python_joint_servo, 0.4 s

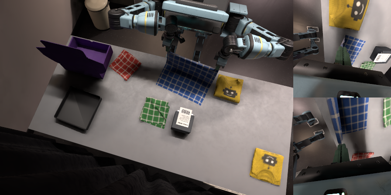R joints 151 34 -83 134 -68 91 18, 341 -104 977, 17 1 -99, 98 -11 17, 1. L joints 151 56 -87 133 109 -96 -18, 387 221 979, 17 0 -99, 98 -10 17, 1. Torso joints 295. Base. Camera 1026 4 2142, -28 -12 -95, -28 96 -4
right.servo_j([2.644, 0.590, -1.453, 2.335, -1.188, 1.591, 0.308])
right.gripper.move(0.001)
left.servo_j([2.633, 0.982, -1.512, 2.319, 1.898, -1.679, -0.314])
left.gripper.move(0.001)
torso.move(0.295)
base.move(0.000, 0.000, 0.000)

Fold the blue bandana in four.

right.servo_j([2.640, 0.575, -1.461, 2.408, -1.223, 1.562, 0.389])
right.gripper.move(0.000)
left.servo_j([2.619, 1.014, -1.513, 2.402, 1.864, -1.656, -0.270])
